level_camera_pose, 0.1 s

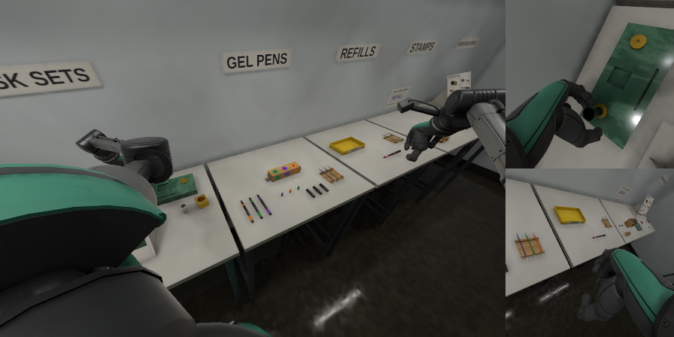R 486 313 446, 0 100 -1, 50 0 87, 26, tips 16 19 107, 16 76 108, 6 43 75, -10 40 66, -22 39 60. L -512 487 513, -3 94 -35, -6 -35 -94, 44, tips 15 -17 124, 24 -76 126, 6 -76 125, -10 -40 66, -22 -39 59. Base. Head 35 38. Camera 580, -1 63 78, 100 2 0
R622578361500600499550500587026t500500500i500500500m500500500r500500500l500500500 L372622378497594465494465406044t500500500i500500500m500500500r500500500l500500500 B500500500 E500500

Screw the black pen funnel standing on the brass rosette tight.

R622578361500600499550500587027 L372622379496594465494465406042t500498500i500502500m500502500l500500499
